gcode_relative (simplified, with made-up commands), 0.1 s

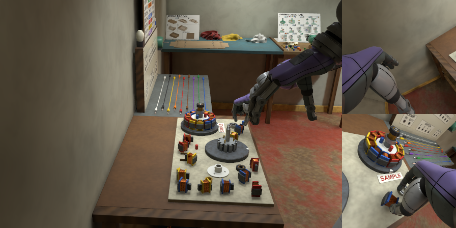R 338 -484 74, 0 1 -100, 62 -78 -1, 22, tips 15 21 125, 15 72 125, 7 44 74, -10 40 66. L 420 242 415, 0 0 -100, -100 0 0, 96, tips 15 12 123, 21 -106 124, 4 -106 125, -13 -107 122. Base. Camera 645 870 684, 0 -92 -39, -100 0 1

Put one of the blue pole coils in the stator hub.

T1 G91 G1 X0.2 Y-0.3 Z-6.7 A0.0 B0.0 C0.0 S18.2
T1 M100 (thumb) -0.1 4.0 0.0
T1 M100 (index) -1.0 -2.9 0.0
